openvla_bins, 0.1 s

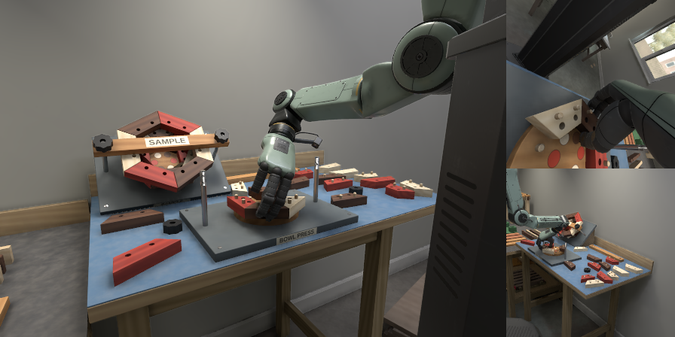R 28 87 640, -36 91 20, -1 21 -98, 40, tips 19 26 148, 31 86 150, 8 86 150, -14 52 68. Base. Camera 281, -1 -98 -22

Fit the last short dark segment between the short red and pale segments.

128 128 128 128 128 128 97 128 126 128 128 129 128 128 131 128 128 128 128 128 128 128
